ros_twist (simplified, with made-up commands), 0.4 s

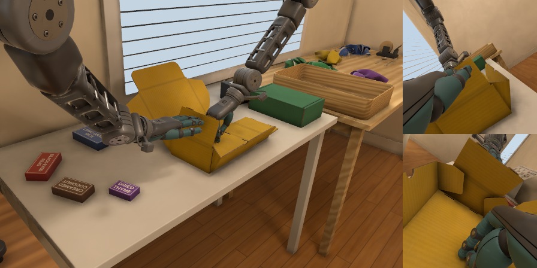R 122 -116 756, 3 18 -98, 17 97 18, 0, tips 14 49 116, 25 48 125, 4 47 124, -12 51 122. L 83 109 816, -2 -43 -90, 1 90 -43, 29, tips 55 -104 74, 27 -143 97, 5 -152 103, -17 -145 98. Base. Camera -450 680 1271, 56 -69 -46, -77 -64 4

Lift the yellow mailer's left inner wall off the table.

right_twist: {linear: {x: 0.000, y: 0.000, z: 0.000}, angular: {x: 0.00, y: 0.00, z: 0.00}}
right_gripper: {position: 0.000}
right_thumb: {thumb_x: 0.000, thumb_y: 0.000, thumb_z: 0.000}
right_index: {index_x: -0.001, index_y: 0.003, index_z: 0.001}
right_middle: {middle_x: 0.000, middle_y: 0.000, middle_z: 0.000}
right_ring: {ring_x: 0.000, ring_y: 0.000, ring_z: 0.000}
left_twist: {linear: {x: -0.053, y: 0.113, z: 0.012}, angular: {x: 0.12, y: 0.01, z: 0.05}}
left_gripper: {position: 0.029}
left_thumb: {thumb_x: 0.000, thumb_y: 0.000, thumb_z: 0.000}
left_index: {index_x: 0.000, index_y: 0.000, index_z: 0.000}
left_middle: {middle_x: -0.003, middle_y: -0.005, middle_z: -0.004}
left_ring: {ring_x: 0.000, ring_y: 0.000, ring_z: 0.000}
cmd_vel: {linear: {x: 0.000, y: 0.000}, angular: {z: 0.000}}
